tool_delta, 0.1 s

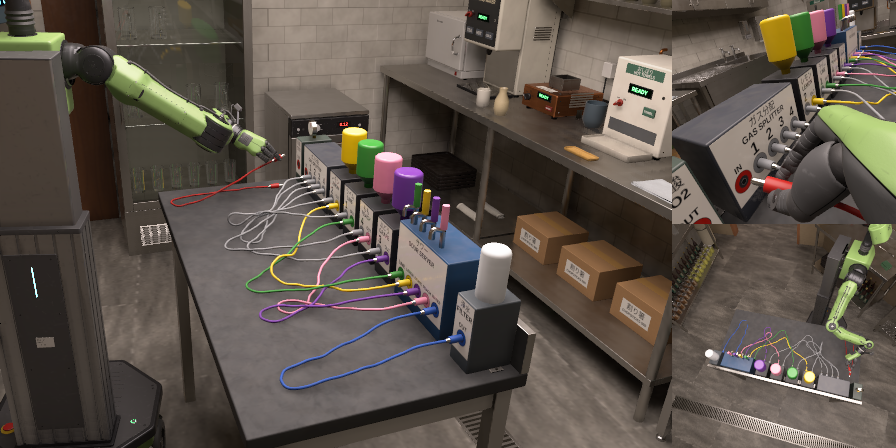R -171 718 2032, 65 67 37, 56 -10 -82, 4, tips 15 33 124, 16 59 126, 7 45 63, -10 43 55. Base. Camera 845, 2 42 91, 100 -4 0

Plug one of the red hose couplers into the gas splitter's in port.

R500500500500500500496t501510497i501490497m500500500r500500500 B500500500
